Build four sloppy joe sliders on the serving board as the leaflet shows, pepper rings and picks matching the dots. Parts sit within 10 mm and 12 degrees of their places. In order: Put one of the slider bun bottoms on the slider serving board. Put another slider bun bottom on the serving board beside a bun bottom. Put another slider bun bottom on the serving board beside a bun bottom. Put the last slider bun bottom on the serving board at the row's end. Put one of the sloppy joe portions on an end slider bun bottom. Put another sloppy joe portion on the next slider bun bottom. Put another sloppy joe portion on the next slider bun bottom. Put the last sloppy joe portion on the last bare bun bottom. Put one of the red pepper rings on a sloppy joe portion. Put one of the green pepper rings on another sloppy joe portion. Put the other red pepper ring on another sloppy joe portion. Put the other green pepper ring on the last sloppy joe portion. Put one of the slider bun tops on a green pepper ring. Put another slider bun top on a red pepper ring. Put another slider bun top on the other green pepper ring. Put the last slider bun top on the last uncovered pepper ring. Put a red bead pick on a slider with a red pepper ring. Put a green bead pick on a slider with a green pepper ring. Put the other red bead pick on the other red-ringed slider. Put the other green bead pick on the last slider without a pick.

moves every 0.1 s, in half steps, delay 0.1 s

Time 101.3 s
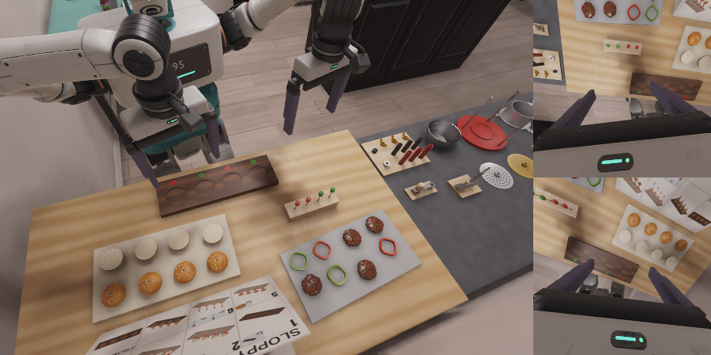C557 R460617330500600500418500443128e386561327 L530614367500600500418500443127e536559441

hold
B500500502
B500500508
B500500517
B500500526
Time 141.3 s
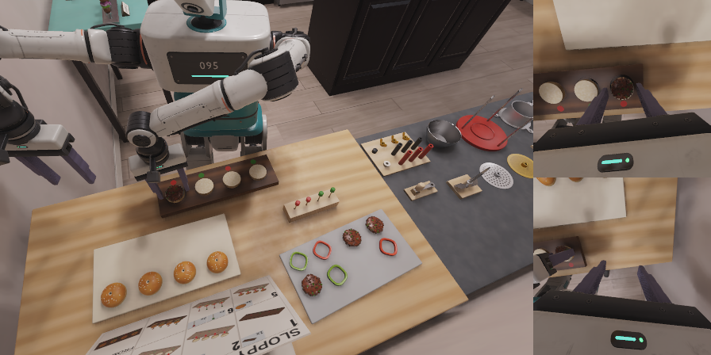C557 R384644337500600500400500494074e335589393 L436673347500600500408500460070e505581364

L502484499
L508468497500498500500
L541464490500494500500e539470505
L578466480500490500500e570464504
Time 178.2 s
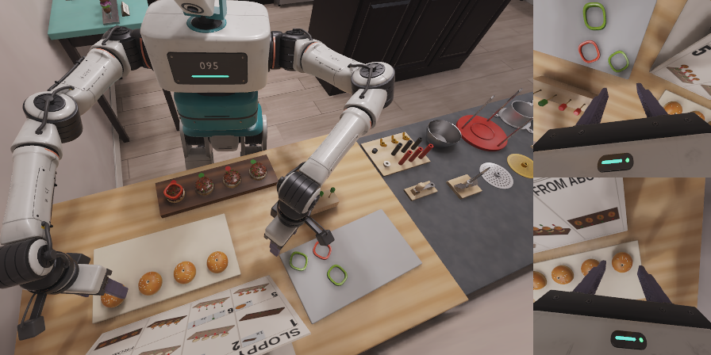C557 R410671276500600500400500504074e392601350 L522669306500600500435500424067e562591369

L594502454499508498500
L593502455499508498500
L591504456499508498500
L585506458499508498500
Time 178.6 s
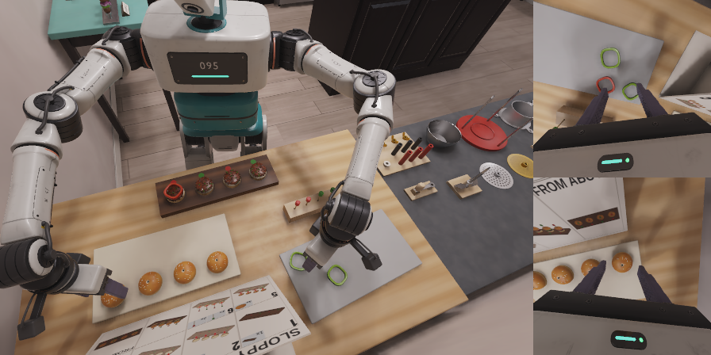C557 R410671276500600500400500504074e392601350 L543669296499600500431500428067e562596368

L561508469499506498500
L536510481499504498500
L515506490
hold
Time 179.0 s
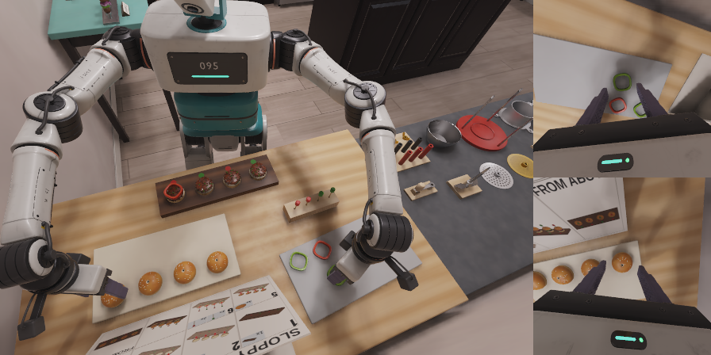C557 R410671276500600500400500504074e392601350 L555671290499600500428500430067e558600365

L502500499
hold
hold
hold
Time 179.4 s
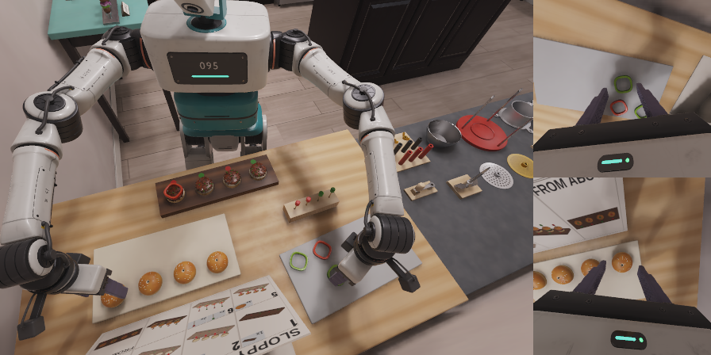C557 R410671276500600500400500504074e392601350 L555671290500600500428500431067e558599365

L498510497500496500500
L498522497500492500500
L498538497
L499546498499498498500
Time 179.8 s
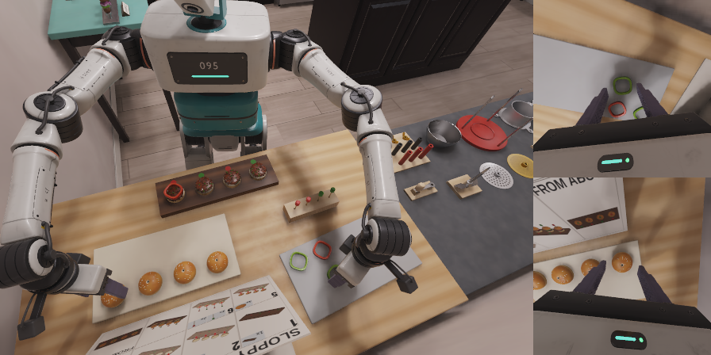C557 R410671276500600500400500504074e392601350 L555676289500600500431500428067e557602364

L498538501
L500522500
L500510500
hold
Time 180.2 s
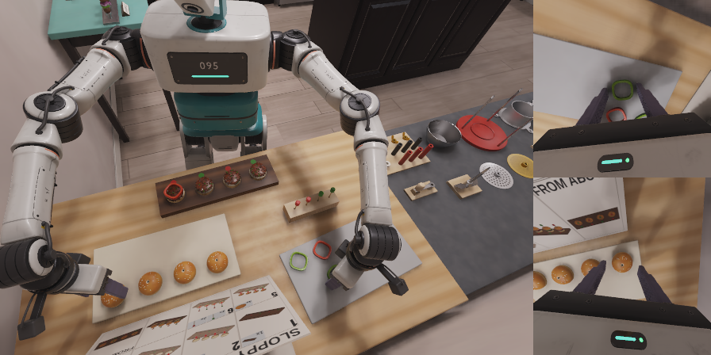C557 R410671276500600500400500504074e392601350 L555682290501600500431500428067e557605364

L500500500
L500500500500500500478
hold
L500500500
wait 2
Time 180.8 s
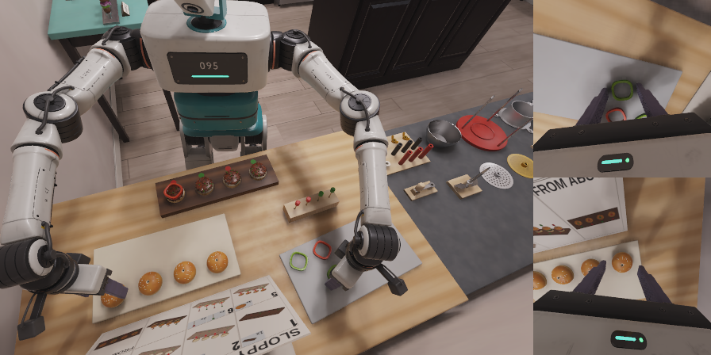C557 R410671276500600500400500504074e392601350 L555682290501600500431500428055e557605364

hold
L500498500
L495488503
L485476510500498500500
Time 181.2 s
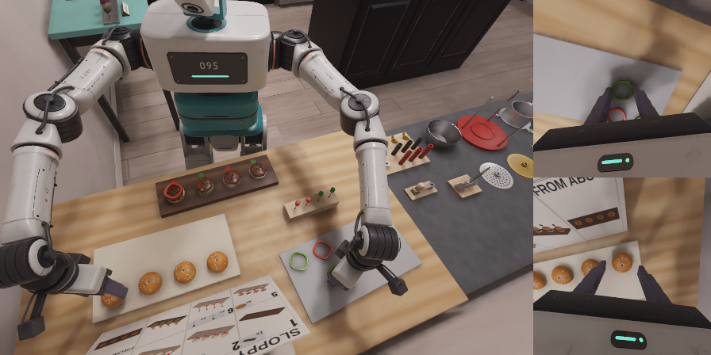C557 R410671276500600500400500504074e392601350 L554681290501600500431500428048e558604364

L460470527500496500500e525462517
L435472543501494502500e531454525
L421478555501492502500
L416486558501492502500
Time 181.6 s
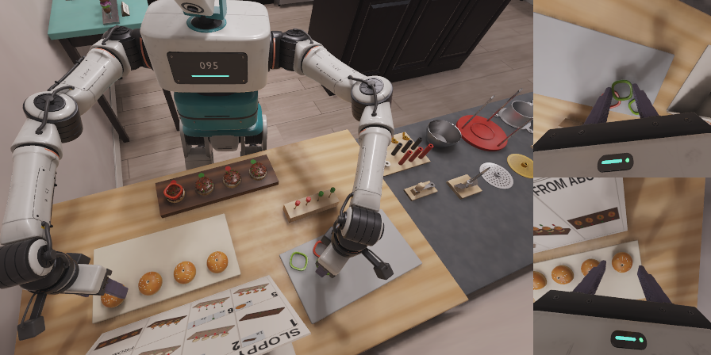C557 R410671277500600500400500504074e392601350 L542675298501600499434500425048e564595369

L413490557501492502500
L411490557501492502500
L412490556501492502500
L413492557503492501500
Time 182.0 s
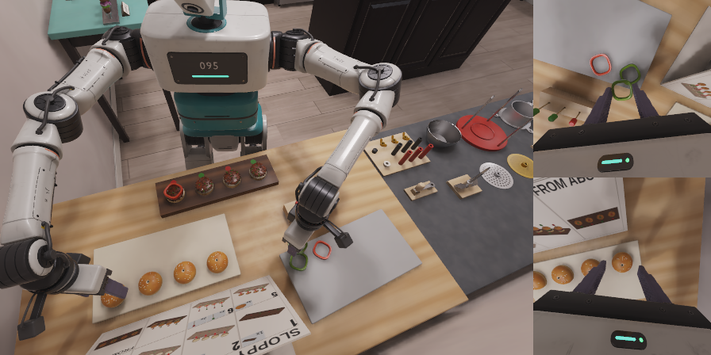C557 R410671276500600500400500504074e392601350 L523673311501600499439500421048e565590371

L413492557503492501500
L413492557501492502500e476476492
L413490557501492502500
L413492557501492502500
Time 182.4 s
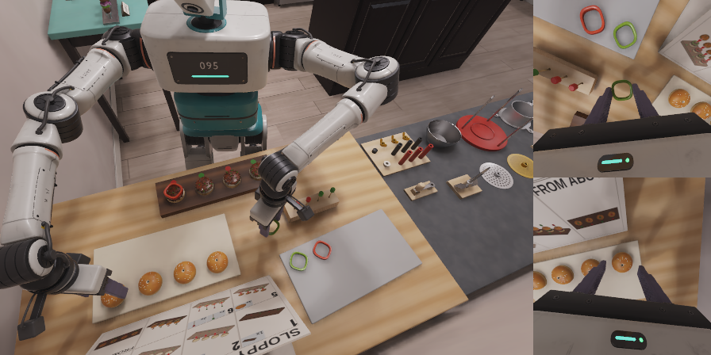C557 R410671276500600500400500504074e392601350 L504671324501600500444500417048e560585370

L412492556501492502500
L415492556500492500500
L413490557500492500500
L413490557501492502500e443478487
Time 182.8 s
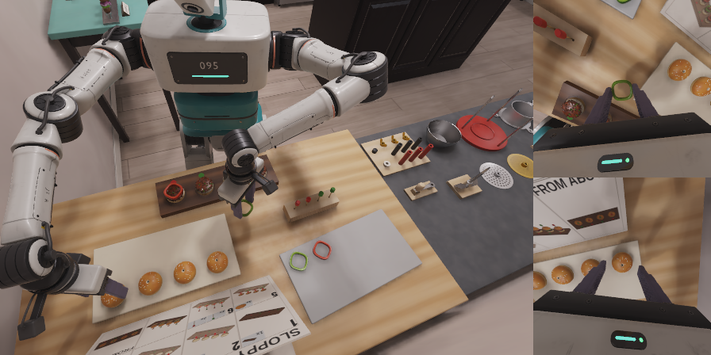C557 R410671276500600500400500504074e392601350 L485669336501600499449500414048e550581366

L415492556501492502500e437478489
L415494556501492502500
L416494554501492502500
L422496552500494500500
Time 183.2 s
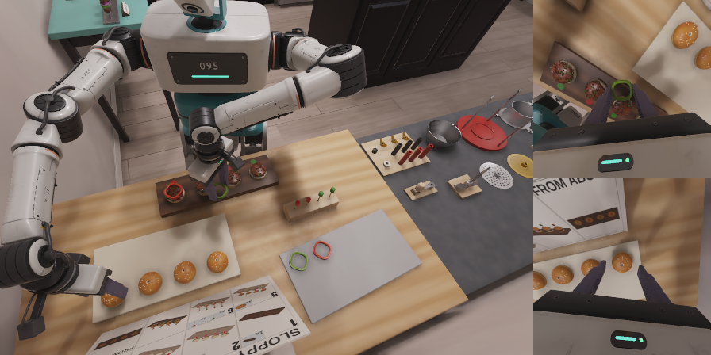C557 R410671276500600500400500504074e392601350 L466667349501600500455500411048e536577364

L443502538500494500500
L465504523
L485504510
hold
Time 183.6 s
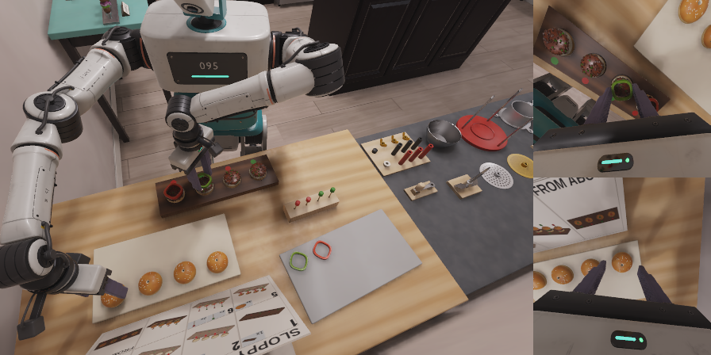C557 R410671276500600500400500504074e392601350 L457668355501600500458500409048e527577363

hold
hold
L502512499
L502522499499500503500
L500518500
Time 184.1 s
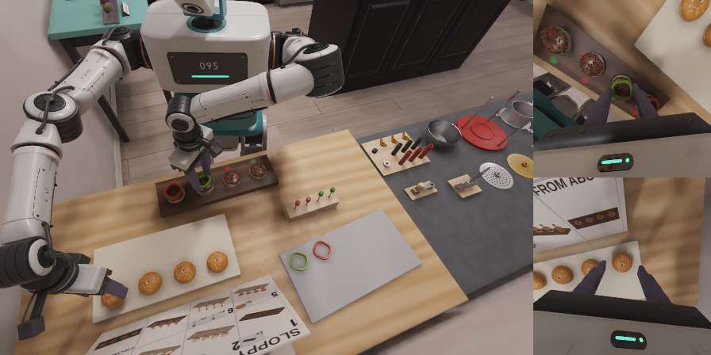C557 R410671276500600500400500504074e392601350 L457670355500600500457500410048e528578363

L500510500500500500519
hold
hold
hold
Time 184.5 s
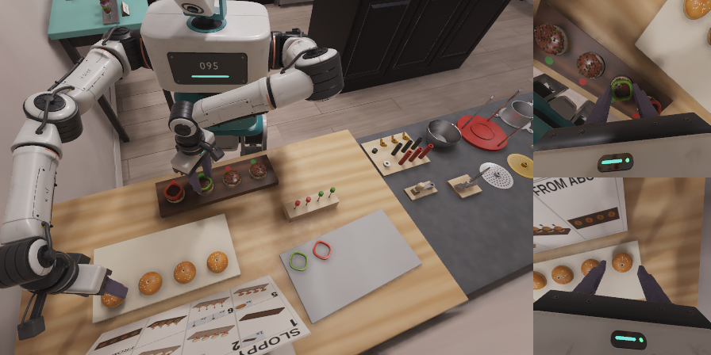C557 R410671276500600500400500504074e392601350 L457672355500600500457500410057e528579362

hold
hold
L502498499
L511490495
L524484486
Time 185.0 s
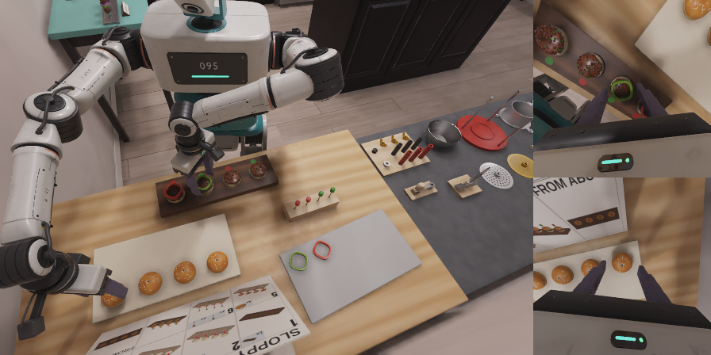C557 R410671276500600500400500504074e392601350 L458671354500600500457500410067e529578363

L552484473500502500500e547490510
L578488458
L592494451500502500500
L597500450
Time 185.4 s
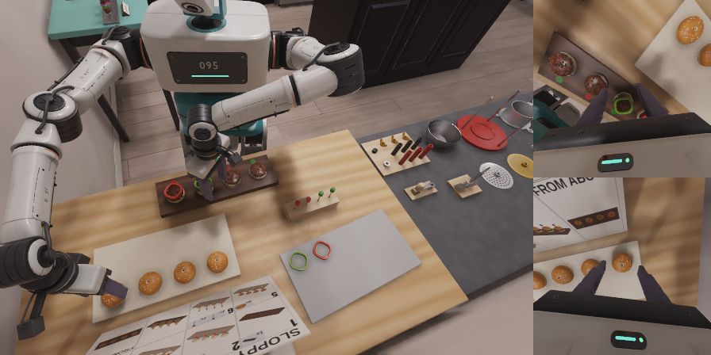C557 R410671276500600500400500504074e392601350 L473668346499600500456499410067e543578365

L596502449500502500500
L596502449500504500500
L596502449e557510525
L596502449501502497500
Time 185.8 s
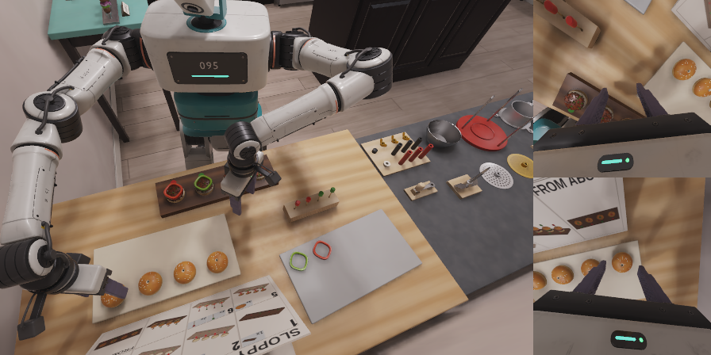C557 R410671276500600500400500504074e392601350 L495669335499600500454499411067e558581370

L596500449
L598502449499502498500
L596502449
L596502449499502498500
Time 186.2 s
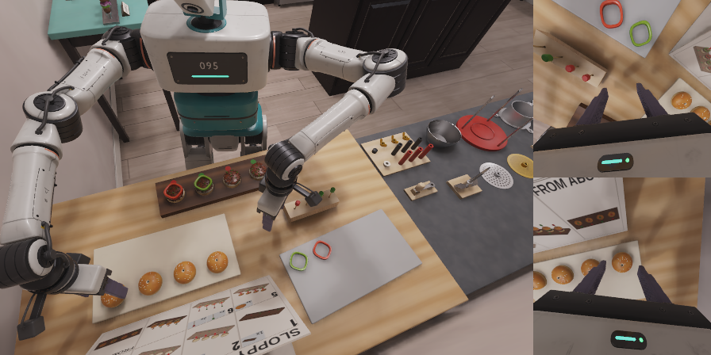C557 R410671276500600500400500504074e392601350 L516669323499600500453500412067e568586375

L596502449499504498500e519510511
L594502450
L592502451500502500500
L587506454500502500500
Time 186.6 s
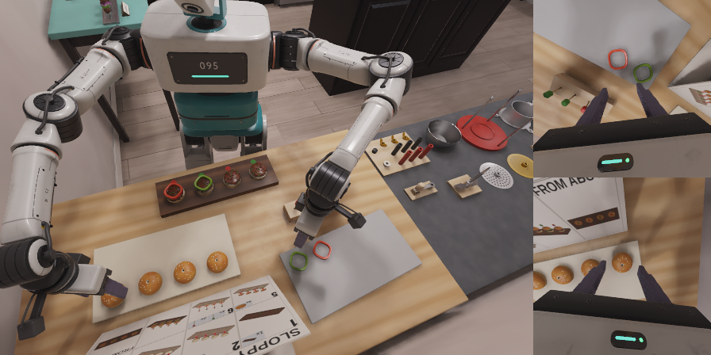C557 R410671276500600500400500504074e392601350 L537669312499600500451500413067e572589377

L565510464499502498500
L539510479
L517506489
hold
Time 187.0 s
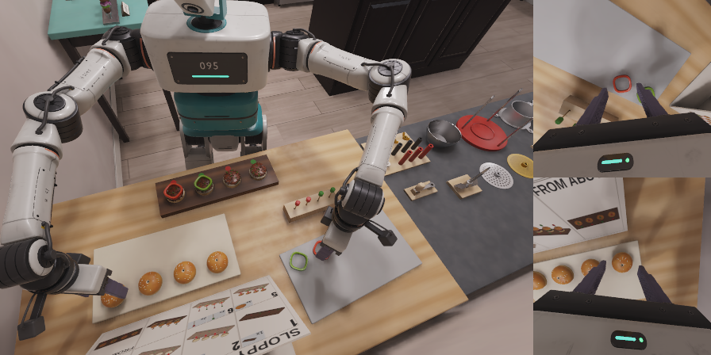C557 R410671276500600500400500504074e392601350 L547671307499600500450500413067e572592376

hold
hold
L498510501499496498500
L497522499499492498500
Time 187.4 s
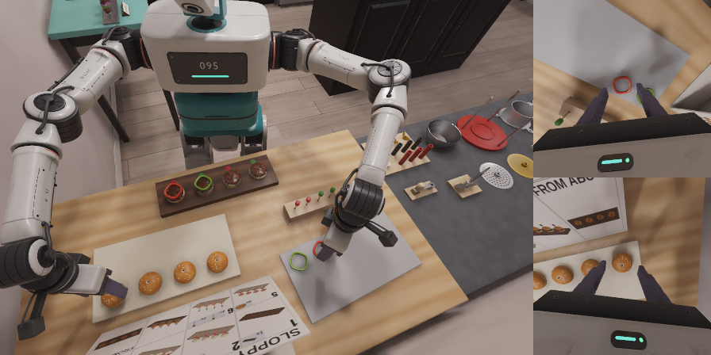C557 R410671276500600500400500504074e392601350 L547672306500600500451500413067e572592376

L500536500500494500500
L500544500
L500538500
L499524498
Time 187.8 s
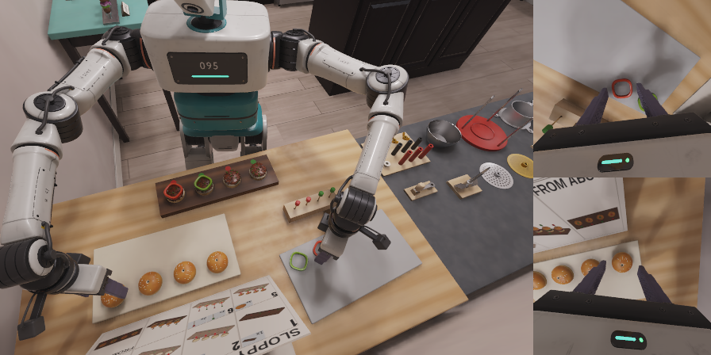C557 R410671276500600500400500504074e392601350 L547680306500600500453500412067e572596375

hold
L500502500
L500500500500500500478
hold
hold
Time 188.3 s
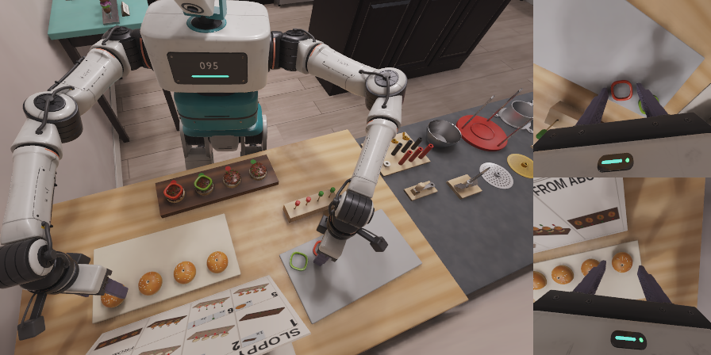C557 R410671276500600500400500504074e392601350 L547682306500600500453500412067e572596375

hold
hold
hold
L500498500
L500484500
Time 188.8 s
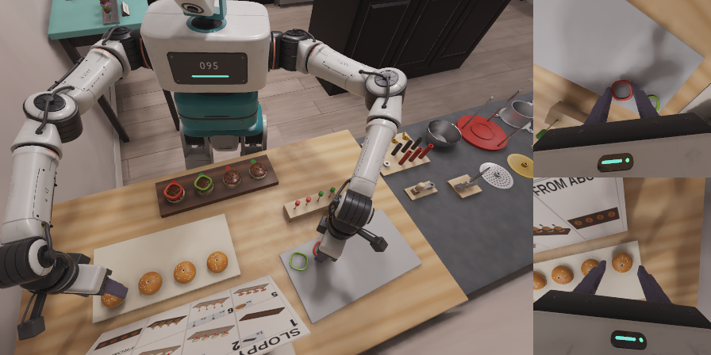C557 R410671276500600500400500504074e392601350 L546682306500600500453500412048e572596375

L497462502
L489434509e502466511
L479416519e503456515
L457422536500498500500e505456518
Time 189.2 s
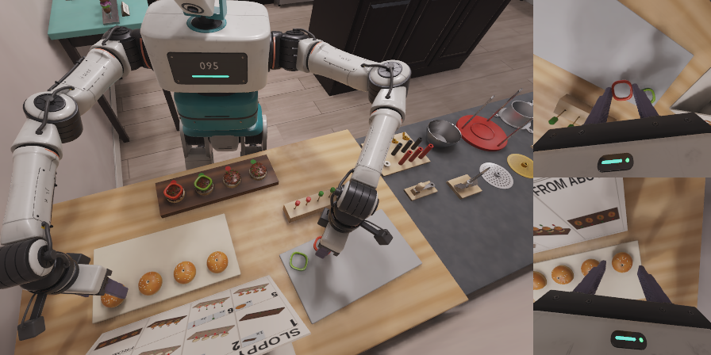C557 R410671276500600500400500504074e392601350 L544668308500600499453500412048e573590377

L436442552e505462518
L424470562502498499500e503472515
L418492569e498480508
L417504570e494484502
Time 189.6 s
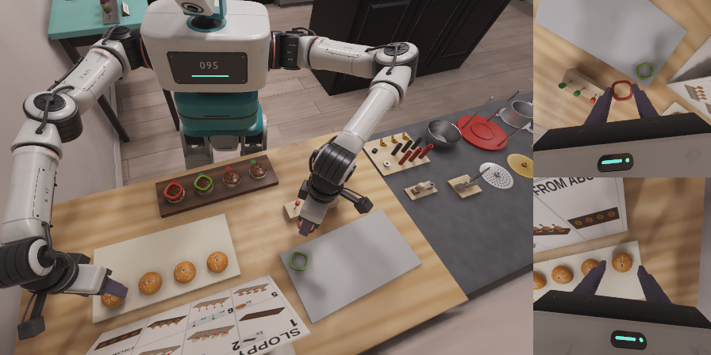C557 R410671277500600500400500504074e392601350 L528661321501600499455500411048e574583381

L416506568501498502500e489484498
L414508569e483484492
L414508569e475484488
L414506569501498502500
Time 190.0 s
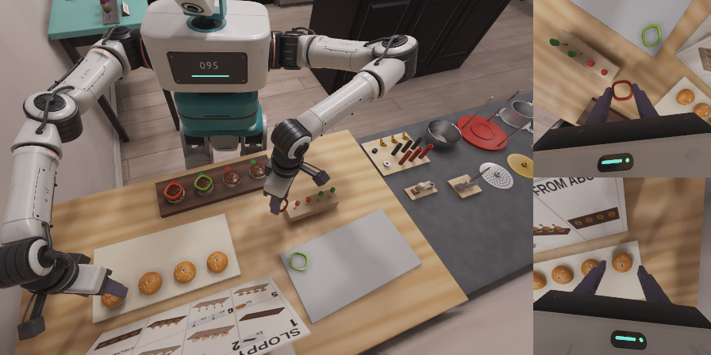C557 R410671276500600500400500504074e392601350 L510662337501600499455499410048e570579379

L415506571
L417506570
L416506568
L417510567501498502500e437480474
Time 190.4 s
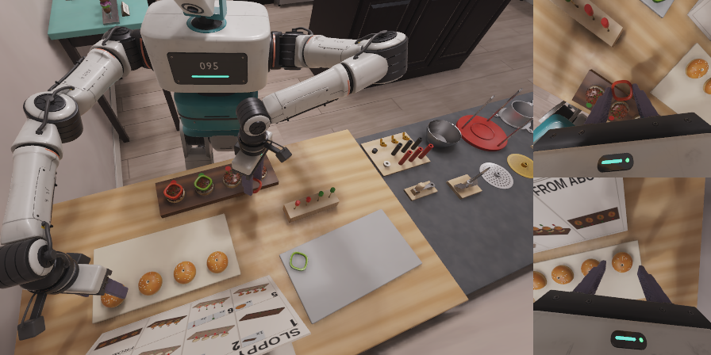C557 R410671276500600500400500504074e392601350 L491663352501600499456500410048e560575374

L424516562e436482475
L445520544
L471522524
L488514511
